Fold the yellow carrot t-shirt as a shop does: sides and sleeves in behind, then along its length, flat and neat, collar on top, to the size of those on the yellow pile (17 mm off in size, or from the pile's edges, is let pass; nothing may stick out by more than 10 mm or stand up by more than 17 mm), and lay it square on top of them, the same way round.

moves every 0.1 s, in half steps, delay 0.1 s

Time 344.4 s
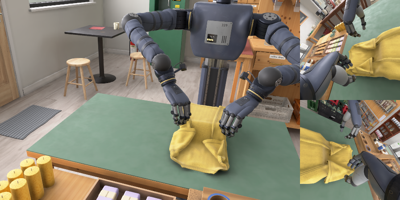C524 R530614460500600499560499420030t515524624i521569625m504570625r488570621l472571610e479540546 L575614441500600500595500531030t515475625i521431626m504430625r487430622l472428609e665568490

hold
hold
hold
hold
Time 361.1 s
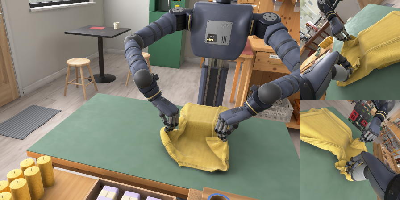C524 R521627467500600500594500467000t517549620i526556626m504554625r487549622l472551609e482563547 L573624448495600501599505487000t515452620i516439626m503446623r487448622l472446609e660574491

Ri496478490m501490495
hold
hold
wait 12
R492494496 L493492498499490498500
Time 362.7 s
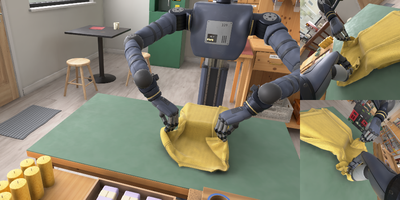C524 R521627467500600500594500467000t515550620i518559626m503555626r487549622l472551609e482563547 L573624448495600501599505487000t515452620i516439626m503446623r487448622l472446609e660574491

R484488491 L486486496501482496500
R479484488 L482484496501478496500
R480486490 L480486497499478496500
R480490492 L480490497499478496500
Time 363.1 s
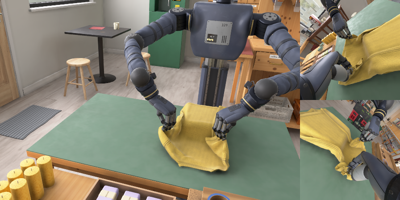C524 R518625466500600500594500467000t515550620i518559626m503555626r487549622l472551609e483562547 L571622448497600500600503498000t515452620i516439626m503446623r487448622l472446609e660572491

R482492491 L480494497499478496500
R482494491 L477498495499478498500
R481494490 L473498497500478500500
R480496490 L471500497500476500500
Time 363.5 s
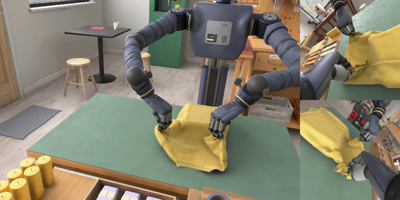C524 R514623464500600500594500467000t515550620i518559626m503555626r487549622l472551609e484561545 L566621447500600500599500515000t515452620i516439626m503446623r487448622l472446609e658571490

R480496492 L470502498500476500500
R482496491 L470504498500476500500
R485496493 L470502498500476500500i503524491
R488498496 L470502498500476500500e477494495
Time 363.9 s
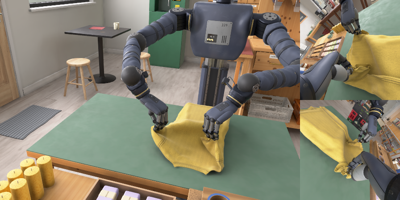C524 R509623461500600500594500467000t515550620i518559626m503555626r487549622l472551609e485561543 L559621446500600500594500534000t515452620i516439626m503446623r487448622l472446609e653572489

R492498496 L471504497499476498500t504478488
L471506497501478496500m502506497r500501500
L473510497504480494500l500501500
R498500501 L473512497504480494500t504477487m501507497
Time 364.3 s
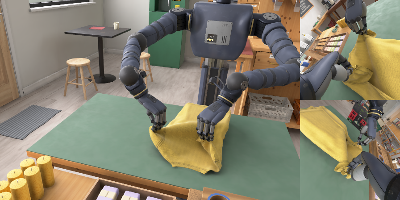C524 R508622461500600500594500467000t515550620i518559626m503555626r487549622l472551609e486560542 L553622445502600501587498550000t516452620i516439626m504445624r487448622l472446609e647571489

L473516497504480492500i503524490
L474522499506480492500
R500500500 L476526498506480492500
L476526498504482492500i498525490r500501500
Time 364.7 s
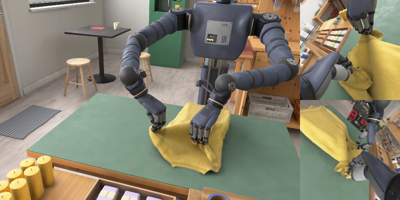C524 R508622461500600500594500467000t515550620i518559626m503555626r487549622l472551609e486560542 L547627445507600506578491562000t519451620i522439627m504448623r487449622l472447609e637571489

L478524497504482494500l500501500
L487516498503488497500
L496506499t501476487
Lm501504498
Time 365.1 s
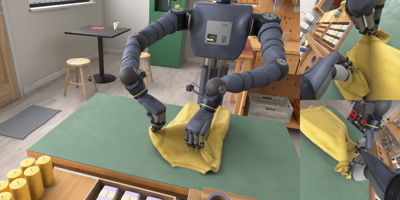C524 R507622461500600500594500467000t515550620i518559626m503555626r487549622l472551609e486560542 L544631444510599510570486570000t519452621i524440627m504449622r487449622l472448609e629572491

hold
Lt500476486r500501500l500501500
hold
Li495526489
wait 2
Lm500504498
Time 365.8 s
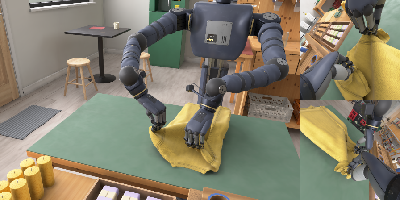C524 R508622461500600500594500467000t515550620i518559626m503555626r487549622l472551609e486560542 L544631444510599510570486570000t520451621i526439627m505450622r487450622l472449609e629572491

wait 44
R498500501
R491508505 L500496500
R484516510 L500494500
R481520513 L498492501
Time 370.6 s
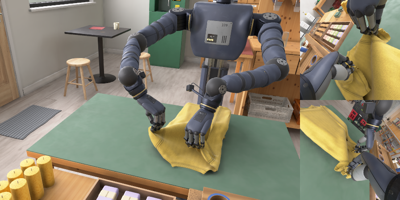C524 R506624462500600500594500467000t515550620i518559626m503555626r487549622l472551609e486561543 L544630444510599510570486570000t520451621i526440627m505451622r487450622l472449609e629572491

R481518513 L498494501
R483518512 L498494501
R484518510 L498496501
R488520508 L494498502501500497500
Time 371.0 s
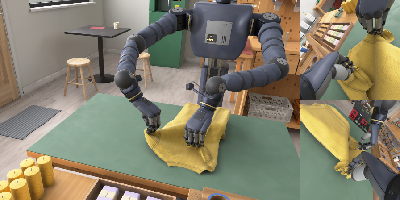C524 R502628464500600500594500467000t515550620i518559626m503555626r487549622l472551609e485563545 L543629444510599510570486570000t520451621i526440627m505451622r487450622l472449609e629571490

R489522510 L492500503
R489522510 L489500506501498497500
R488520508 L486500507501498497500
R492514507 L485500505503498497500
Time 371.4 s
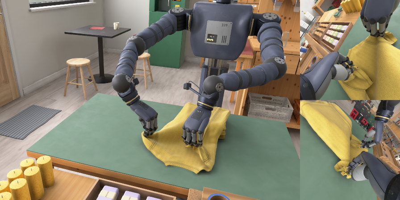C524 R500632466500600500594500467000t515550620i518559626m503555626r487549622l472551609e484565546 L541629445511599511570484570000t520451621i526440627m505451622r487450622l472449609e626571491

R497510503e500498500 L485500505
R499506503 L486502507503498497500
L487504507503498497500
L489508504505498496500
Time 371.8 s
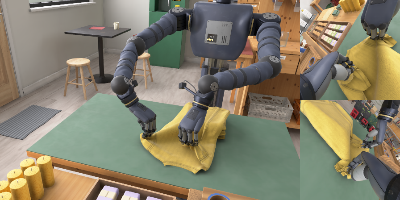C524 R499634467500600500594500467000t515550620i518559626m503555626r487549622l472551609e484565546 L538629447513598513568482571000t520451621i526440627m505451622r487450622l472449609e621570492

L487512505505500496500
L487516505503500497500
L489518504503498497500
L494512502
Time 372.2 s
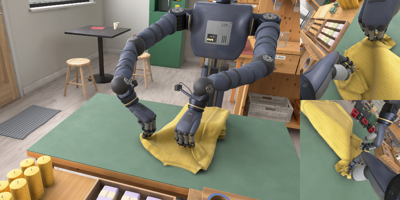C524 R499634467500600500594500467000t515550620i518559626m503555626r487549622l472551609e484566546 L536633448516597517567477570000t520451621i526440627m505451622r487450622l472449609e615569494

hold
hold
hold
hold
hold
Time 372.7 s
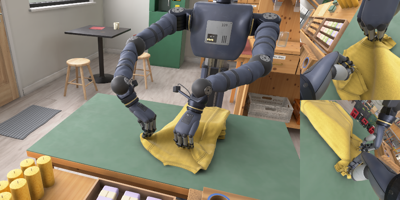C524 R499634467500600500594500467000t515550620i518559626m503555626r487549622l472551609e484565546 L535634448516597517567476571000t520451621i526440627m505451622r487450622l472449609e613570495

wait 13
L499504509500502500500
L497506516500504500500
L497506516502504499500
L497506510502504499500
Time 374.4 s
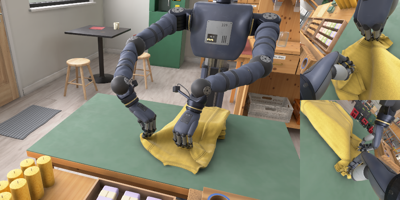C524 R499634467500600500594500467000t515550620i518559626m503555626r487549622l472551609e484565546 L535634450517597517568476569000t520451621i526440627m505451622r487450622l472449609e614570495

L496504506t498484492i494520492m499500500r500498500l500498500
L496500501t496501500i495511496m499494502r500493500l500494500
L497500499t495514503i497502498m499490503r500489500l500491500e497492499
L497498497t496515504i497502499m500490504r500493500l499493500e495488498
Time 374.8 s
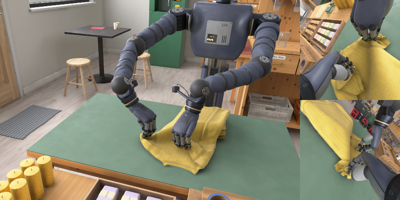C524 R499634467500600500594500467000t515550620i518559626m503555626r487549622l472551609e484565546 L534635451517597517569475568000t519451621i523439627m504451622r487448622l472446609e613571496

L496500495t496519503i498497499m500487503r500493500l500493500e494488500
L494500496t499509501i499496500m500494501r500497500e492488501
L496500495t500506500i500494500m500495500r500494500l501493500e489490500
L495498493498500501500t501501500i500497500r500496500l500496500e489492500
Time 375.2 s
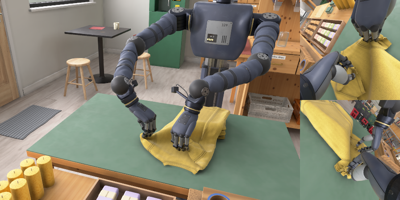C524 R499634467500600500594500467000t515550620i518559626m503555626r487549622l472551609e484565546 L533635450517597517569475568019t515471625i521438625m504436626r487438622l472436609e611568495

L490498489495500504500t500502500i500497500m500497500r500496500l500496500e492494503
L485496486492500507500t500502500i500497500m500497500r500497500l500497500
L486496486491500510500t500502500
L489494487489500510500t500502500i500498500r500498500l500498500
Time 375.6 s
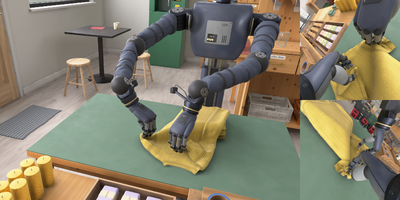C524 R499634467500600500594500467000t515550620i518559626m503555626r487549622l472551609e484565546 L530635447514598513570481569025t515473625i521434625m504433626r487433622l472431609e610567496

L495486491491502510500
L501478497491504510500t500502500i500499500m500499500r500499500l500498500
L506468500491502510500i500499500l500499500
L508460504493502509500i500499500m500499500r500499500l500499500
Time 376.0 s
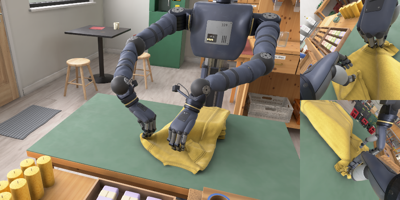C524 R499634467500600500594500467000t515550620i518559626m503555626r487549622l472551609e484565546 L529631445507600506572491569028t515475625i521432625m504432626r487431622l472429609e614567494

L510456503493504509500i500499500m500499500
L512458504493504509500
L518460509496506506500
L526462514499510503500
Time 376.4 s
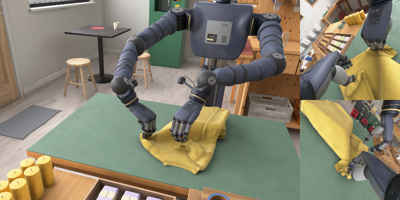C524 R499634467500600500594500467000t515550620i518559626m503555626r487549622l472551609e484565546 L531622446500600500574500568029t515475625i521431625m504431626r487430622l472429609e624566490

L538464523500512500500e553484483
L547464530502512499500e562482484
L554466538502512499500e570486488
L555470546502512499500e569490492
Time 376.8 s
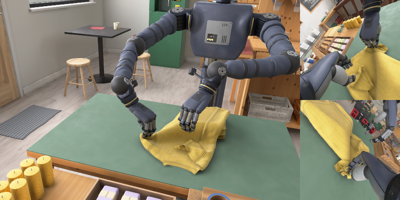C524 R499634467500600500594500467000t515550620i518559626m503555626r487549622l472551609e484565546 L540614451500600499579501561029t515475625i521431625m504431626r487430622l472429609e636563486

L552478550502512499500
L546486552502512499500
L541496555501512497500
L535500558501514497500
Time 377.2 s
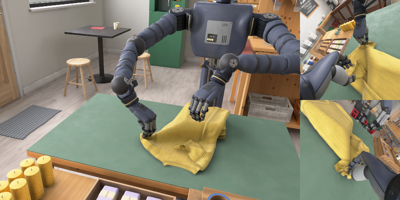C524 R499634467500600500594500467000t515550620i518559626m503555626r487549622l472551609e484565546 L550610461499600500584501555029t515475625i521431625m504431626r487430622l472429609e650562486

L532500561500514500500
L533500563500514500500
L534502566502514499500e538496506
L534502571502514499500
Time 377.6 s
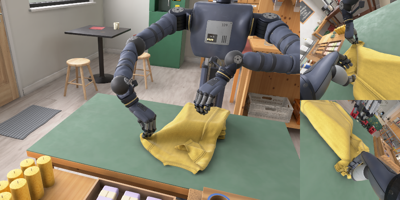C524 R499634467500600500594500467000t515550620i518559626m503555626r487549622l472551609e484565546 L558610476500600499590501545029t515475625i521431625m504431626r487430622l472429609e660563487

L531500574502514499500
L532500578502514499500
L531500582500514500500
L528500579500512500500
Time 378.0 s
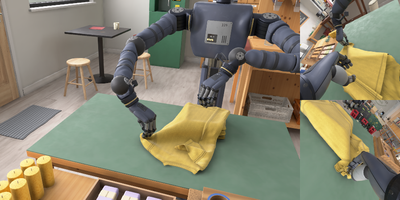C524 R499634467500600500594500467000t515550620i518559626m503555626r487549622l472551609e484566546 L564610490500600500593500536029t515475625i521431625m504431626r487430622l472429609e667563489

L518500551502508499500
hold
hold
L497500499
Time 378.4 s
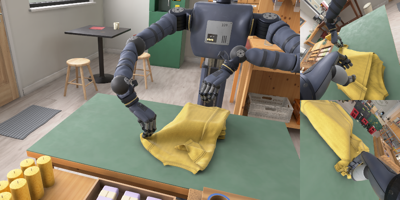C524 R499634467500600500594500467000t515550620i518559626m503555626r487549622l472551609e484566546 L568610501500600500595500530030t515475625i521431625m504431626r487430622l472429609e670565490

hold
hold
hold
L483502470500490500500t500496499i500502499m500502499r500502500l500502500
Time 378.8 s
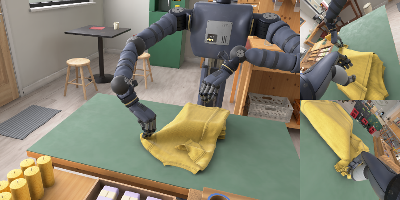C524 R499634467500600500594500467000t515550620i518559626m503555626r487549622l472551609e484566546 L568610501500600500595500530030t515475625i521431625m504431626r487430622l472429609e670565490

L466502440500480500500t501490498i500505499m500503499r500504500l500504500e466494489
L461504431500478500500t500497500i500501500m500501500
L462506435500478500500t501490497i500505499m500503499r500505500l500504500
L465508438500476500500t500501501i500501501m500502501
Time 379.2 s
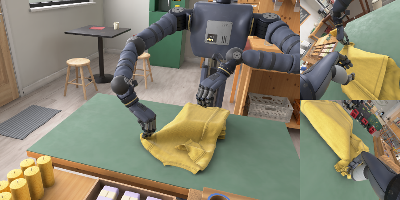C524 R499634467500600500594500467000t515550620i518559626m503555626r487549622l472551609e484565546 L561610489500600501590500543021t515469624i521434625m504433625r487434622l472432609e665564489

L468510441498476501500t500500501i500503500m500504500r500504500l500504500
L470512445498476501500t499502502i500503501m500504501
L471514449498478501500t500498501i500504500m500505500r500503500l500503500
L474516450499480498500t501491498i500504499m500503499
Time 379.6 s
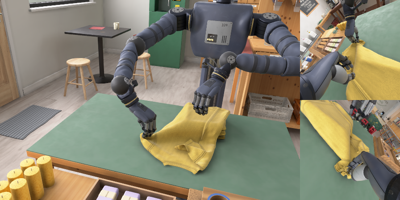C524 R499634467500600500594500467000t515550620i518559626m503555626r487549622l472551609e484565546 L554613477500600500581500558015t515468624i521438625m504437626r487439622l472437609e656566488

L474520452501480497500t500498500i500503500m500503500l500502500
L475526454501480497500t500495498i500503499m500502499
L478530455501480497500t499502501i500501501m500502501r500501500e462506501
L480534456501480497500t500497499i500501499m500501499e463506503
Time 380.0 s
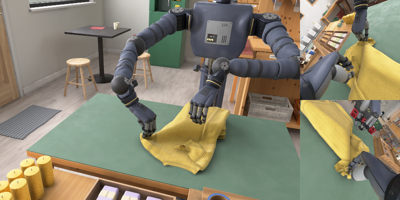C524 R499634467500600500594500467000t515550620i518559626m503555626r487549622l472551609e484565546 L549617467502600502573498568007t516463624i521442625m504441625r487440622l472439609e648568488

L481536460502480499500t500502501i500501500m500501500r500502500l500501500e466510506
L485536469502480499500t500496499i500502499m500502499
L488534477499482498500t500502501i500500501m500501501
L490532482499488498500t500496499i500501500m500501500
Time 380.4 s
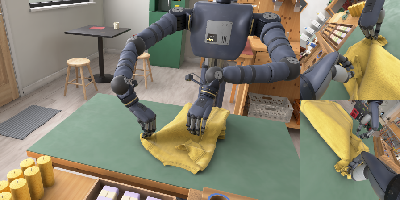C524 R499634467500600500594500467000t515550620i518559626m503555626r487549622l472551609e484565546 L545626458503600504560495580003t515461624i521443625m504443625r487442622l472440609e640570488

L493532487500496500500t500502501i500499501m500500501
L495532491
L495532493
L495526493
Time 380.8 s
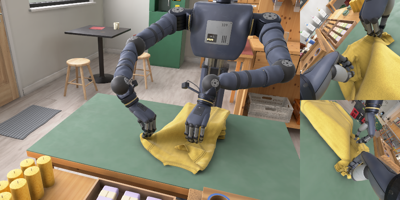C524 R499634467500600500594500467000t515550620i518559626m503555626r487549622l472551609e484565546 L544633456503600505558494582005t515463624i521442626m504443626r487442622l472440609e635573490

L497518491
L494508489
L491504486
L489500481
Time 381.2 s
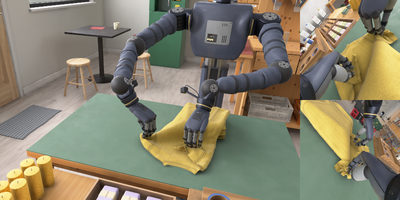C524 R499634467500600500594500467000t515550620i518559626m503555626r487549622l472551609e484565546 L543636454503600504558494582006t515463624i521442626m504443626r487442622l472440609e633575491

L490500478
L488500477
L488500477
L488500477
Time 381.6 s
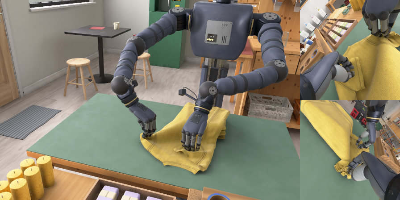C524 R499634467500600500594500467000t515550620i518559626m503555626r487549622l472551609e484565546 L540637449503600504558495581006t515463624i521442626m504443626r487442622l472440609e629574492

L488500477
L487498475498500501500
L487498475496500501500
L485500476497500503500
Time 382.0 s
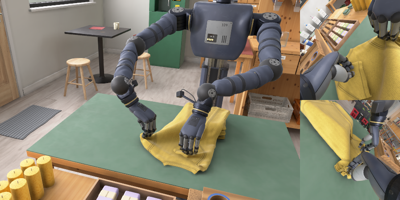C524 R499634467500600500594500467000t515550620i518559626m503555626r487549622l472551609e484565546 L537637443503600504558495581006t515463624i521442626m504443626r487442622l472440609e624573493

L485500476497500503500
L487500475
L488500477496500501500
L490498482496500501500
